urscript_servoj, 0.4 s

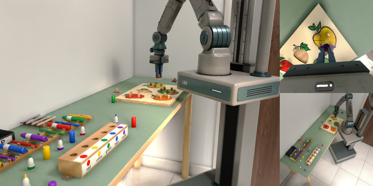R joints 105 38 18 117 -24 28 18, 54 -445 89, 0 -1 -100, -100 -3 0, 11. Torso joints 535. Base. Camera 982 878 369, -50 -83 -24, -86 51 1
servoj([1.8368, 0.6568, 0.3089, 2.0504, -0.4103, 0.4872, 0.3156])
rq_move(229)
set_torso([0.535])
set_base([0.000, 0.000, 0.0000])

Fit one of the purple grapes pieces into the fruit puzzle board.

servoj([1.6172, 0.6069, 0.3277, 2.2061, -0.4816, 0.3956, 0.3291])
rq_move(255)
set_base([0.000, 0.000, -0.0001])
